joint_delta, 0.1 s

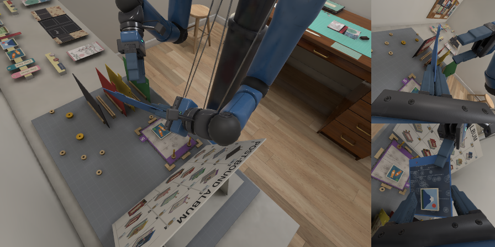R joints -13 -1 136 33 -95 70, 443 -10 271, 40 64 -65, 49 45 74, 75. L joints 14 0 115 70 -99 142, 460 99 236, 24 -90 -37, -80 -39 45, 6. Torso joints 717. Base. Camera 651 390 670, -43 -37 -82, -74 67 8

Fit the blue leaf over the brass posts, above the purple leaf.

R500500499500500500500 L534439587505520659494 B500500500
